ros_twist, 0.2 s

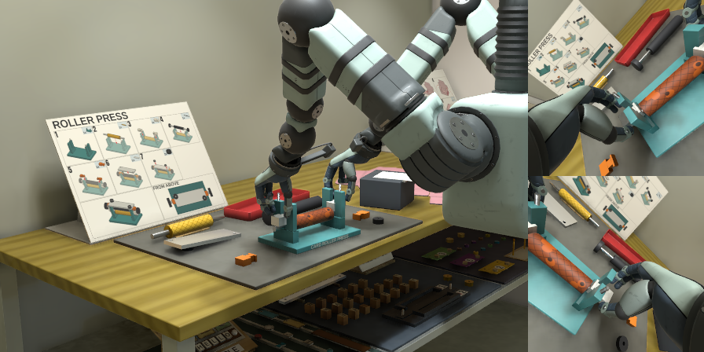R 480 -90 92, 2 14 -99, 99 -13 0, 36, tips 12 15 104, 20 64 105, 5 64 105, -8 34 55. L 501 99 90, -2 -14 -99, -99 11 1, 36, tips 13 -15 104, 20 -64 105, 6 -63 105, -8 -34 56. Base. Camera -460 1219 493, 65 -73 -22, -75 -66 -2

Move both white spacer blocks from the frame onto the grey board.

right_twist: {linear: {x: 0.000, y: 0.001, z: -0.055}, angular: {x: 0.00, y: 0.00, z: 0.00}}
right_gripper: {position: 0.035}
right_thumb: {thumb_x: 0.000, thumb_y: 0.005, thumb_z: 0.000}
right_index: {index_x: 0.000, index_y: -0.008, index_z: 0.000}
right_middle: {middle_x: 0.000, middle_y: -0.005, middle_z: 0.000}
right_ring: {ring_x: 0.000, ring_y: 0.000, ring_z: 0.000}
left_twist: {linear: {x: -0.001, y: 0.002, z: -0.053}, angular: {x: 0.00, y: 0.00, z: 0.00}}
left_gripper: {position: 0.036}
left_thumb: {thumb_x: 0.000, thumb_y: 0.000, thumb_z: 0.000}
left_index: {index_x: 0.000, index_y: 0.000, index_z: 0.000}
left_middle: {middle_x: 0.000, middle_y: 0.000, middle_z: 0.000}
left_ring: {ring_x: 0.000, ring_y: 0.000, ring_z: 0.000}
cmd_vel: {linear: {x: 0.000, y: 0.000}, angular: {z: 0.00}}
